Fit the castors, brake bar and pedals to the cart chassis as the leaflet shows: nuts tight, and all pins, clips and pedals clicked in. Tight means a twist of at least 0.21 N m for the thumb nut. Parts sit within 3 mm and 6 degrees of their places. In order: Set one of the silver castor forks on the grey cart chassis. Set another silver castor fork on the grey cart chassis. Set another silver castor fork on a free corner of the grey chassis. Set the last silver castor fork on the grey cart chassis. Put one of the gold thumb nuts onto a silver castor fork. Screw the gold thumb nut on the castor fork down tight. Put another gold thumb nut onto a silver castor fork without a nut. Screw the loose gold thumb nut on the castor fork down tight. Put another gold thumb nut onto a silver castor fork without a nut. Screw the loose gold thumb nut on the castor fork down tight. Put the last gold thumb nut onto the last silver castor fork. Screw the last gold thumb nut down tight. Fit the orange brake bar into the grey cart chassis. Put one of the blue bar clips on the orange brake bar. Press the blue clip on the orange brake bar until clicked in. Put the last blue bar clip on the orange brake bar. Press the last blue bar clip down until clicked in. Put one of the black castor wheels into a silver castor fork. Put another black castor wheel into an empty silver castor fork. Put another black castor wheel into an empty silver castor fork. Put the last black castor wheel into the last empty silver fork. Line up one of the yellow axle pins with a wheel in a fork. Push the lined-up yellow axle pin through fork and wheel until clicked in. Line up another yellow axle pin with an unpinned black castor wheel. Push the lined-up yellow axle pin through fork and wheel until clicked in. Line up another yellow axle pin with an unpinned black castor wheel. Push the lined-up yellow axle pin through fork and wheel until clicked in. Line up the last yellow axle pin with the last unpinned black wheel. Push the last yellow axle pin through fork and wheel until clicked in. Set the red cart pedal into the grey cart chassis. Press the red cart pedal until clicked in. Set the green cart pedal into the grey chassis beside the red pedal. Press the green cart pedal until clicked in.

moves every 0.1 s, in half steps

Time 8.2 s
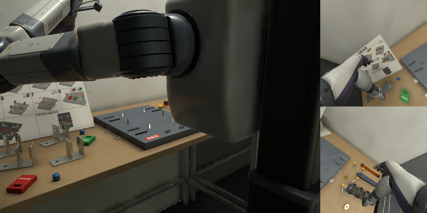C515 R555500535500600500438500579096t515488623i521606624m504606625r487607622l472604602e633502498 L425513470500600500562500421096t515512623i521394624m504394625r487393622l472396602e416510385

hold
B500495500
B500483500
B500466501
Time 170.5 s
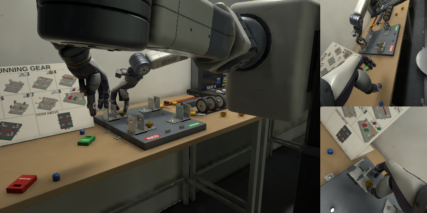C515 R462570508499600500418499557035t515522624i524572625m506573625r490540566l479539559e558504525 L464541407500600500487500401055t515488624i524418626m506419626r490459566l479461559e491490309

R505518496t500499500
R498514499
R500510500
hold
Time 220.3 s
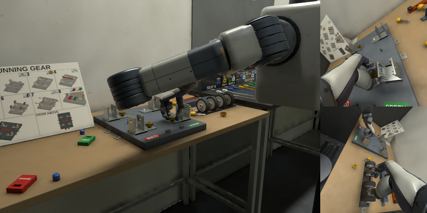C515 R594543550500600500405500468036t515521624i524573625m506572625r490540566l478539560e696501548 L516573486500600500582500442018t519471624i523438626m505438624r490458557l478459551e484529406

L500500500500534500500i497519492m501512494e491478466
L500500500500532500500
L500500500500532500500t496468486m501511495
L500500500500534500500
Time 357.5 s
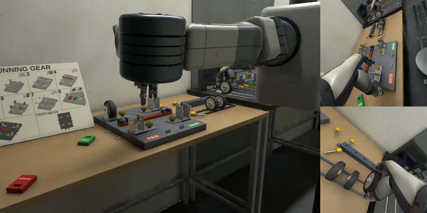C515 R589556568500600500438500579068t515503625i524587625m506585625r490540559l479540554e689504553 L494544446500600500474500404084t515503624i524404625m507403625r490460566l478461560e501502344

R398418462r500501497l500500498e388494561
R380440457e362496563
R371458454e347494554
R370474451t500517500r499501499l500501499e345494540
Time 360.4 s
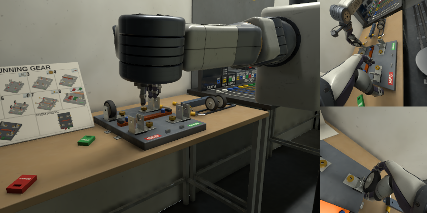C515 R496553534500600500441500581068t515503625i524587625m506585625r490543556l478542551e588506548 L494544446500600500474500404084t515503624i524404625m507403625r490460566l478461560e501502344

R500512500
R500512500
R500512500
R500512500
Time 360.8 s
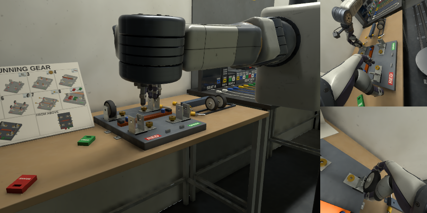C515 R496556534500600500441500581068t515503625i524587625m506585625r490543556l478542551e588507548 L494544446500600500474500404084t515503624i524404625m507403625r490460566l478461560e501502344

R500512500
R500512500
R500512500
R501512498
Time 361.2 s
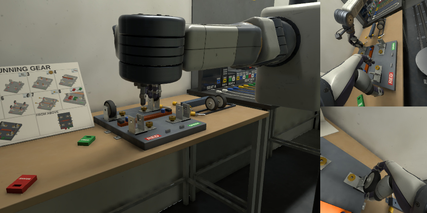C515 R496558534500600500441500581068t515503625i524587625m506585625r490543556l478542551e588509548 L494544446500600500474500404084t515503624i524404625m507403625r490460566l478461560e501502344

R500512500
R500512500
R500512500
R500512500
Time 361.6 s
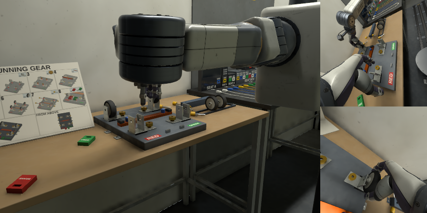C515 R496561534500600500441500581068t515503625i524587625m506585625r490543556l478542551e588510548 L494544446500600500474500404084t515503624i524404625m507403625r490460566l478461560e501502344

R500512500
R500512500
R501512498t500517500m501492500
R501512498
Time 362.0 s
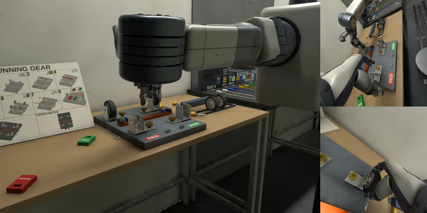C515 R496563534500600500441500581068t515503625i524587625m506585626r490543556l478542551e588512548 L494544446500600500474500404084t515503624i524404625m507403625r490460566l478461560e501502344

R500512500
R500512500
R500512500
R500512500
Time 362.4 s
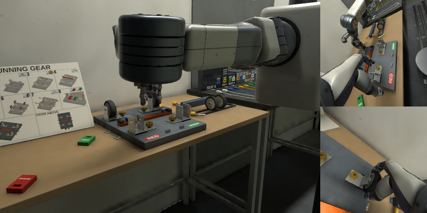C515 R496566534500600500441500581068t515503625i524587625m506585626r490543556l478542551e588513547 L494544446500600500474500404084t515503624i524404625m507403625r490460566l478461560e501502344

R500510500
R500506500
hold
R500504500
hold
hold
R500500500
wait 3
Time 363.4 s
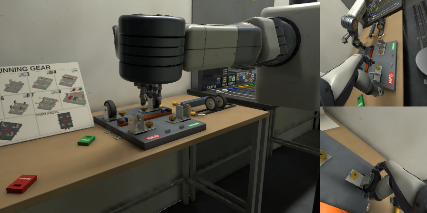C515 R496566534500600500441500581067t515503625i524587626m506585626r490543556l478542551e588514547 L494544446500600500474500404084t515503624i524404625m507403625r490460566l478461560e501502344

R500500500t502517500
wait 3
Rt501512500i499493500m500494499
R500502500t500503500i500498500m500498500
R500504500t500499500i500501500m500501500
Rt500497500i500504500m500504500
Rt500495500i500507500m500507500
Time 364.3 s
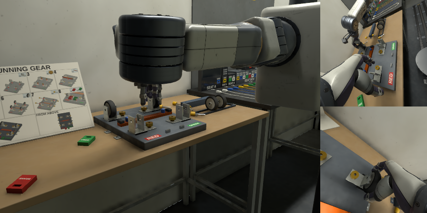C515 R496567534500600500441500581073t515500625i524590626m506587626r490543556l478542551e588514547 L494544446500600500474500404084t515503624i524404625m507403625r490460566l478461560e501502344

Rt500490500i500512500m500515500r500499502l500499501
Rt500495500i500509500m500512499r500498506l501498505
Ri499504500m500507499r500498504l500498504
Rm500501499r500498506l501499506
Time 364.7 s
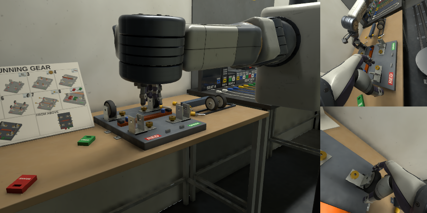C515 R496567534500600500441500581091t515494625i524600626m506600625r490541560l478540555e588514547 L494544446500600500474500404084t515503624i524404625m507403625r490460566l478461560e501502344

Rr500499505
Rl501500504
hold
R500494500r500500501
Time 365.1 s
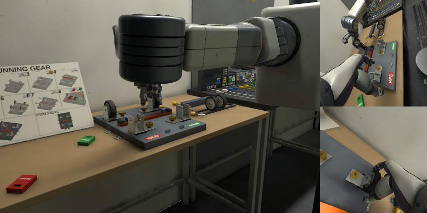C515 R496567534500600500441500581090t515494625i523599626m506599625r490540565l479539559e588514547 L494544446500600500474500404084t515503624i524404625m507403625r490460566l478461560e501502344

R500474500r500500501
R505450503
R523422508
R551414516
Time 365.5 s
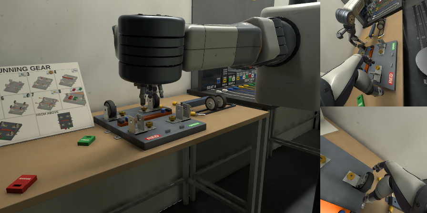C515 R499556535499600500441500581090t515494625i523599626m506599625r490540566l479539559e590510549 L494544446500600500474500404084t515503624i524404625m507403625r490460566l478461560e501502344

R586428525e572464552
R614458533e597474561 Le499500502
R627482538500498500500e615490561
R632500541e621500553
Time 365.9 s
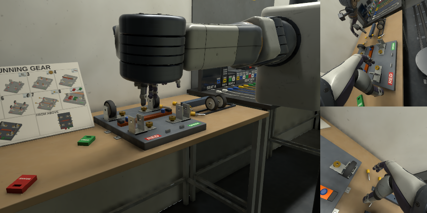C515 R521548541499600501440499580090t515494625i523599626m506600625r490540566l479539559e607505560 L494544446500600500474500404084t515503624i524404625m507403625r490460566l478461560e501502344

R632506541 Le499502502
R632516541499498497500
R631520540
R631526540
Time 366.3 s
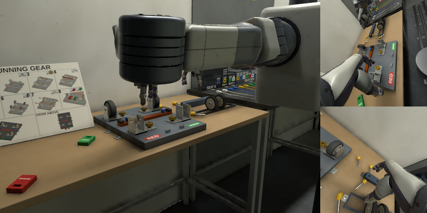C515 R546551549499600501440499580090t515494625i523599626m506600625r490540566l479539559e633506567 L494544446500600500474500404084t515503624i524404625m507403625r490460566l478461560e501502344

R629530539498498499500
R627532538
R623538536
R615538534
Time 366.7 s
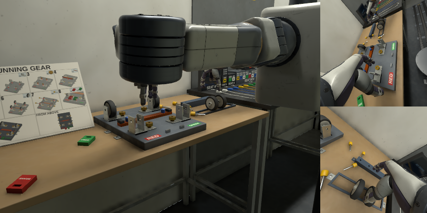C515 R571557556499600500439499579090t515494625i523599626m506600625r490540566l479539559e663508565 L494544446500600500474500404084t515503624i524404625m507403625r490460566l478461560e501502344

R588536526
R555530516501498498500
R526520507
R512510504
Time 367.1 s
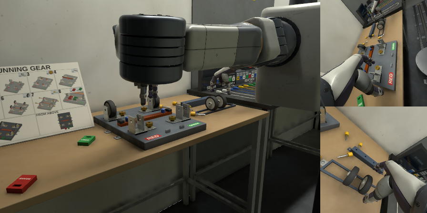C515 R581563559500600500438500579090t515494625i523599626m506600625r490540566l479539559e678508559 L494544446500600500474500404084t515503624i524404625m507403625r490460566l478461560e501502344

hold
hold
hold
hold
R499512502
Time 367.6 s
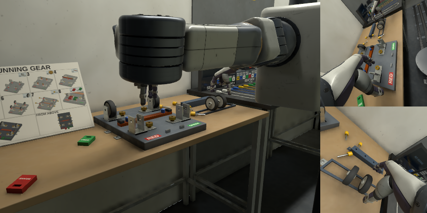C515 R582563559500600500438500579090t515494625i523599626m506600625r490540566l479539559e679508559 L494544446500600500474500404084t515503624i524404625m507403625r490460566l478461560e501502344

R498524504
R499542502498500499500
R499552502e492510502
R500548500e492506502
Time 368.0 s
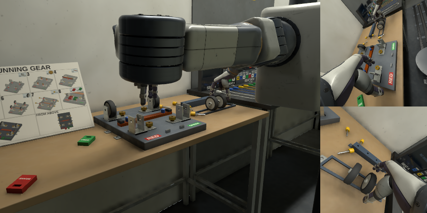C515 R582571560501600499438501579090t515494625i523599626m506600625r490540566l479539559e678509559 L494544446500600500474500404084t515503624i524404625m507403625r490460566l478461560e501502344

R500536500
R500522500
R500514500
hold
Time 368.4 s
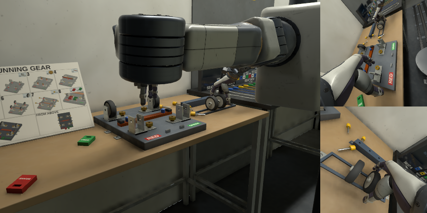C515 R581575560500600500438501579090t515494625i523599626m506600625r490540566l479539559e677510559 L494544446500600500474500404084t515503624i524404625m507403625r490460566l478461560e501502344

R498502499
hold
R500500500
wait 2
Rt500504500i500496500m500495500
hold
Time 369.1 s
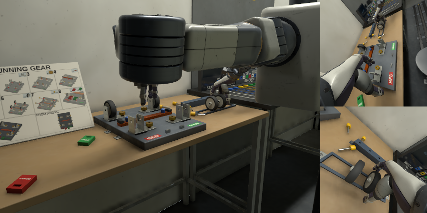C515 R581575560500600500438501579088t515495625i523598626m506599625r490540566l479539559e677510559 L494544446500600500474500404084t515503624i524404625m507403625r490460566l478461560e501502344

Rt500504500i500496500m500495501
Rt500504500i500497500m500495501
Rt500504500i500496500m500495500
Rt500504500m500496500
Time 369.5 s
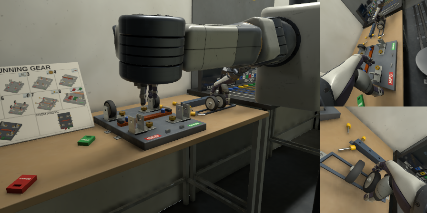C515 R581575560500600500438501579076t515501625i523593626m506592626r490540566l479539559e677510559 L494544446500600500474500404084t515503624i524404625m507403625r490460566l478461560e501502344

Rt500503500i500497500m500495500
Rt500499500i500497500m500495500
Ri500497500m500495500
Ri500496500m500500499
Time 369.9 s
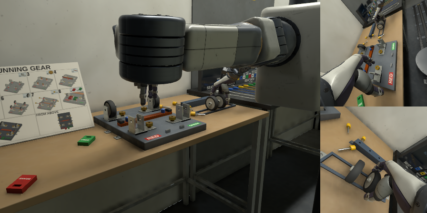C515 R581575560500600500438500579072t515501625i523589626m506587626r490540566l479539559e677510559 L494544446500600500474500404084t515503624i524404625m507403625r490460566l478461560e501502344

Rt500499500
Ri500501500
Rt500506500i500498500m500496500r500500499
Rt500513501i500495500m500492500r500500497l500500498
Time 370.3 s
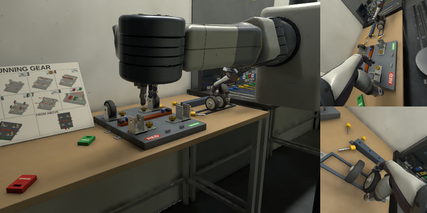C515 R581575560500600500438501579072t515501625i523589626m506587625r490540566l479539559e677510559 L494544446500600500474500404084t515503624i524404625m507403625r490460566l478461560e501502344

Rt501518500i500492500m500490499
Ri500492500r500500497l501500497
R500486500t501517500i499491500m500491499r500500497
R500462500i499490500l501501498
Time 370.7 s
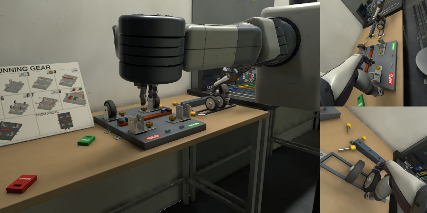C515 R581575560500600500438501579068t515504625i524588626m506585625r490540562l479540556e677510559 L494544446500600500474500404084t515503624i524404625m507403625r490460566l478461560e501502344

R495426493r500500497l500500498
R487394482l500500498
R465384459
R440400430500500500500i499491500r500501497l500501498e404476535
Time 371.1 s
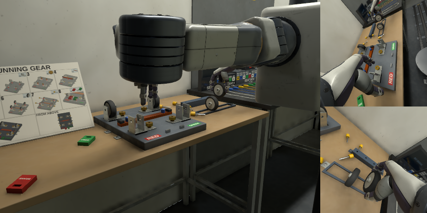C515 R579557556500600500438500579068t515504625i524587626m506585625r490540559l479540554e674507561 L494544446500600500474500404084t515503624i524404625m507403625r490460566l478461560e501502344

R420432403
R407454389
R404472386r500501499l500501498
R404484386500502500500
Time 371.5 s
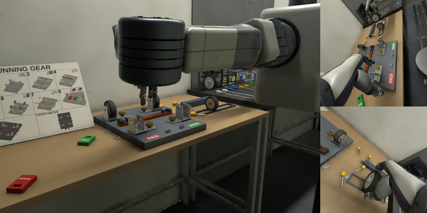C515 R562547536500600500438500579068t515504625i524587626m506585625r490541557l478541552e644504567 L494544446500600500474500404084t515503624i524404625m507403625r490460566l478461560e501503344

R404494383e313488480
R404502383r499501499e324466461
R404508383e337444445
R406512387e349436426
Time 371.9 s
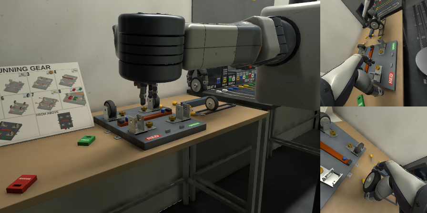C515 R543547514500600500439500579068t515504625i524587626m506585625r490542556l478542551e609499561 L494544446500600500474500404084t515503624i524404625m507403625r490460566l478461560e501502344

R413514395e370452422
R427514411e399478430
R450516437
R472514467499500502500
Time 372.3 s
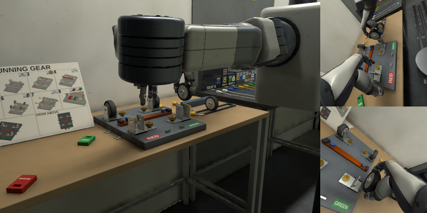C515 R529550496501600500439500579068t515504625i524587626m506585625r490542556l478542551e588493547 L494544446500600500474500404084t515503624i524404625m507403625r490460566l478461560e501502344

R490512488
R497508496
R499506497
hold
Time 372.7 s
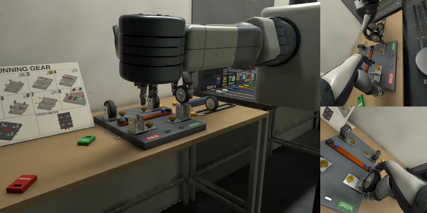C515 R527552495500600500439500579068t515504625i524587626m506585625r490542556l478542551e586494546 L494544446500600500474500404084t515503624i524404625m507403625r490460566l478461560e501502344

hold
hold
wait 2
R502502501500502500500
R502506501500504500500
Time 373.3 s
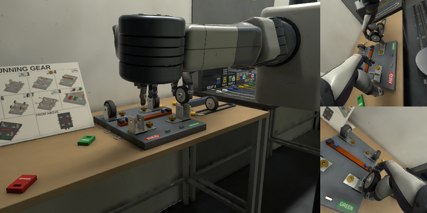C515 R527552495500600500439500580068t515504625i524587626m506585625r490542556l478542551e586495546 L494544446500600500474500404084t515503624i524404625m507403625r490460566l478461560e501502344

R502510501
R500510500
R500510500
R500510500
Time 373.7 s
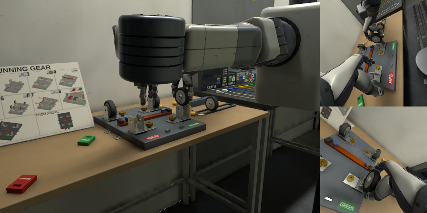C515 R527554495500600500441500580065t515505625i524588626m505581625r490542556l478542551e585496545 L494544446500600500474500404084t515503624i524404625m507403625r490460566l478461560e501502344

R500512500t501517499i498487499m501496499r500501500
R500512500
R500512500
R500514500
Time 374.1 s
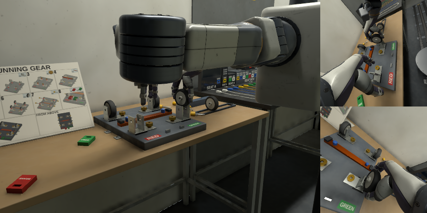C515 R528556495500600500441500580063t513505624i524588625m506579624r490543556l478542551e585497545 L494544446500600500474500404084t515503624i524404625m507403625r490460566l478461560e501502344

R498516499
R497496501
hold
hold
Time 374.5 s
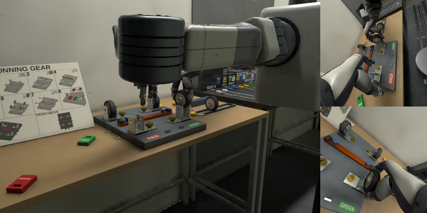C515 R527556495500600500441500580063t514505625i524588625m506579624r490543556l478542551e585497545 L494544446500600500474500404084t515503624i524404625m507403625r490460566l478461560e501502344

R501498498t503517500i497486500
hold
hold
R499490497
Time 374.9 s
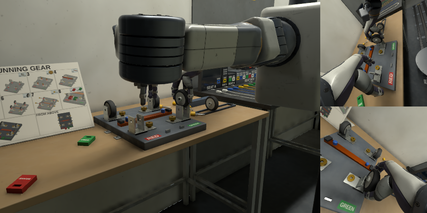C515 R527556495500600500441500580063t515505625i524588625m506579624r490543556l478542551e585497545 L494544446500600500474500404084t515503624i524404625m507403625r490460566l478461560e501502344

R499482497
R499480497
R500488500
R500494500
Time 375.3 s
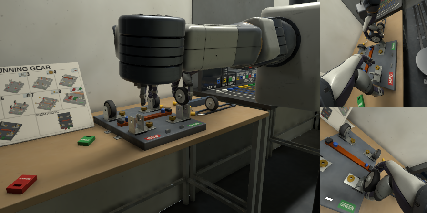C515 R527553494500600500441500580063t515506625i524589625m506579624r490543556l478542551e585496545 L494544446500600500474500404084t515503624i524404625m507403625r490460566l478461560e501502344

hold
hold
hold
R500498500500502500500
R502498501500504500500
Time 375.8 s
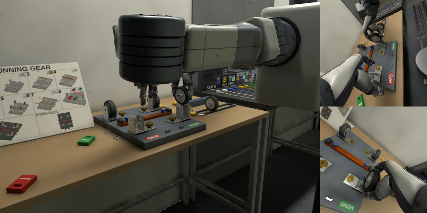C515 R527553495500600500441500581063t515506625i524589625m506579624r490543556l478542551e585496545 L494544446500600500474500404084t515503624i524404625m507403625r490460566l478461560e501502344

R504498502500506500500
R505498503502508501500e497486496
R504502502503508499500e495476493
R502506501e497476496
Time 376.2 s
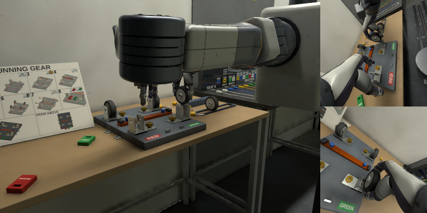C515 R528553495500600501445499584063t515506625i524589625m506579624r490543556l478542551e584494544 L494544446500600500474500404084t515503624i524404625m507403625r490460566l478461560e501502344

R500510500e497488496
R500512500e501496503
R500514500e498502499
R500512500
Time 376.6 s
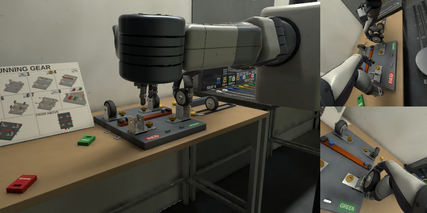C515 R528555495500600501445499584063t515506625i524589625m506579624r490543556l478542551e584492544 L494544446500600500474500404084t515503624i524404625m507403625r490460566l478461560e501502344

R500512500
R500512500t501516499m501499500
R500512500
R500512500
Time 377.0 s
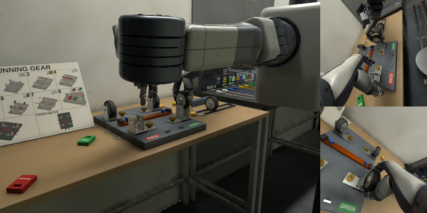C515 R528558495500600501445499584063t515506625i524589625m506579624r490543556l478542551e584494544 L494544446500600500474500404084t515503624i524404625m507403625r490460566l478461560e501502344

R500512500
R500512500
R500512500
R500512500
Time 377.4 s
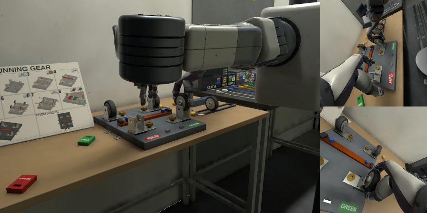C515 R528560495500600501445499584063t515506624i524589625m506579624r490543556l478542551e583495544 L494544446500600500474500404084t515503624i524404625m507403625r490460566l478461560e501502344

R500512500
R500510500
R500512500
R500512500
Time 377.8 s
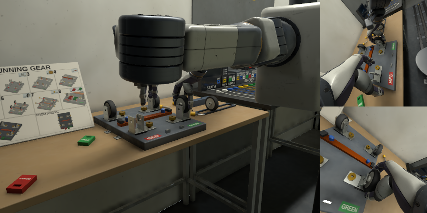C515 R528563495500600501445499584063t515506624i524589625m506579624r490543556l478542551e583497544 L494544446500600500474500404084t515503624i524404625m507403625r490460566l478461560e501502344

R502512501
R500512500
R500512500
R500512500
